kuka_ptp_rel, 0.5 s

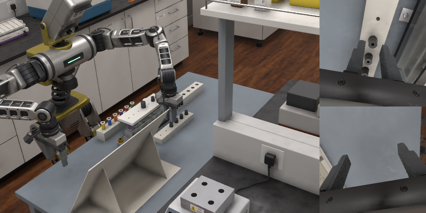R joints 121 78 -123 110 -85 86 -59, 380 -380 121, 0 0 -100, -100 0 0, 80. L joints 99 24 -112 75 -77 75 -43, 531 137 72, 0 0 -100, -100 0 0, 26. Torso joints 413. Base. Camera 1506 -1112 1071, -55 66 -51, 79 60 -7

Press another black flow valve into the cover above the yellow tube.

R: GRIP(80.7)
L: PTP_REL {A1 -2.61, A2 -0.47, A3 -0.74, A4 -0.81, A5 -1.48, A6 -2.37, A7 0.03}
